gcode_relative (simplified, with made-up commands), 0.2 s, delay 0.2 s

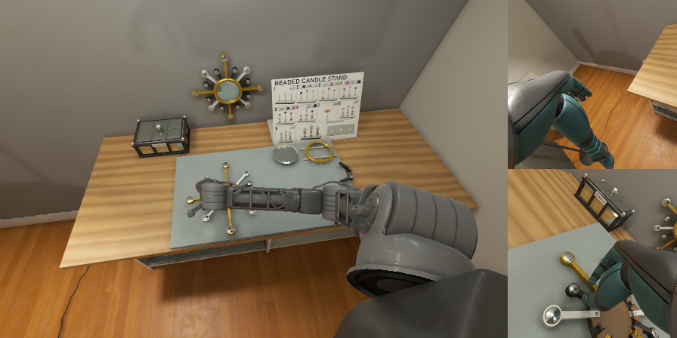R 505 -378 57, 2 -3 -100, 78 -63 3, 7, tips 15 30 124, 16 63 126, 6 43 73, -10 40 66. L 548 119 442, 0 0 -100, -100 0 0, 96, tips 15 12 123, 21 -106 124, 4 -106 125, -13 -107 122. Base. Head -68 54. Camera 188 -68 815, 22 -55 -81, -93 -38 0

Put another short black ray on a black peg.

T1 G91 G1 X-33.7 Y-23.2 Z2.8 A-0.2 B0.3 C-0.5 S10.9
